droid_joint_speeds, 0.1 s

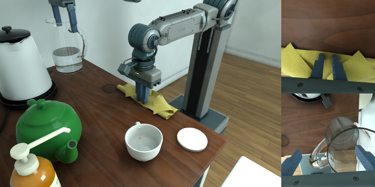R joints 33 -2 78 -2 -111 0, 656 -221 197, 0 0 -100, 0 -100 0, 110. L joints 22 -10 64 -9 -86 6, 603 135 14, 1 0 -100, 3 -100 0, 16. Torso joints 931. Camera 982 500 392, -59 -58 -56, -71 71 1

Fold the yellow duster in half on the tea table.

[0.01, 0.00, -0.02, 0.00, 0.01, 0.00, 0.00, -0.27, -0.03, 0.36, -0.04, -0.10, -0.05, 0.86, 0.000]
